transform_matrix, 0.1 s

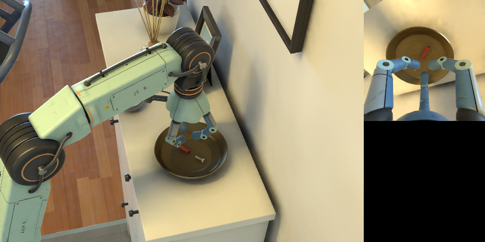R 409 128 57, 0 0 -100, 79 61 0, 20, tips 0 -18 132, 15 9 132, -15 9 132. Camera 204 -622 964, 17 65 -74, 97 -24 1
matrix: -0.610 0.792 -0.001 0.409 0.792 0.610 0.001 0.128 0.002 0.000 -1.000 0.057; gripper: 0.020; thumb: 0.000 -0.018 0.132; index: 0.015 0.009 0.132; middle: -0.015 0.009 0.132

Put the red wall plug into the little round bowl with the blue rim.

matrix: -0.611 0.792 -0.001 0.408 0.792 0.611 0.001 0.129 0.002 0.000 -1.000 0.053; index: 0.016 0.009 0.132; middle: -0.016 0.009 0.132
